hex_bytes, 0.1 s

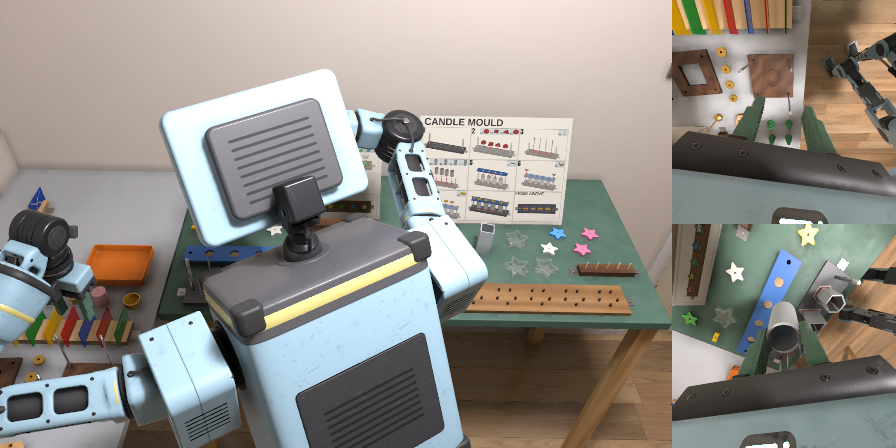R -145 928 1074, 1 100 0, 66 -1 -75, 38. L -491 916 724, 0 100 -1, 97 0 -25, 48. Base. Camera 1164, 1 68 73, 100 -1 0

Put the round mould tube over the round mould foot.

6917B47F58087F374FBE98008008008008008008FC800800800
